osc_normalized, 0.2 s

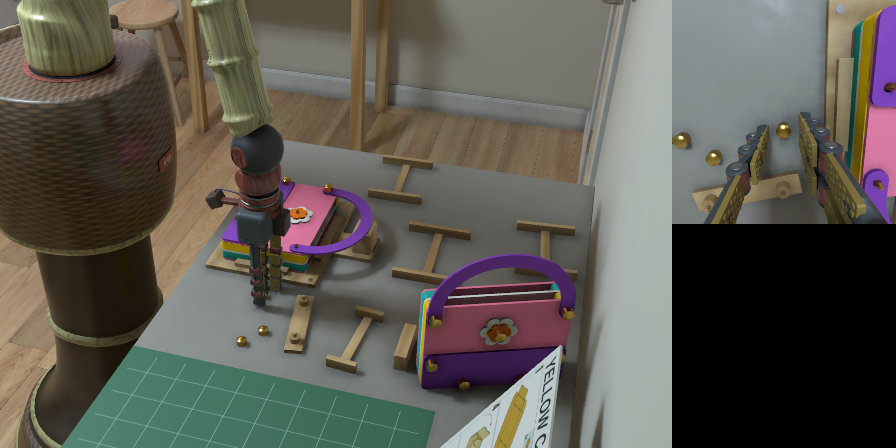R 480 -216 23, -1 1 -100, 1 100 0, 34. Base. Camera 926 -1307 973, -23 79 -57, 96 28 0

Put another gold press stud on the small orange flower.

[0.000, 0.000, 0.000, 0.000, 0.000, 0.000, 1.00, 0.000, 0.000, 0.000]
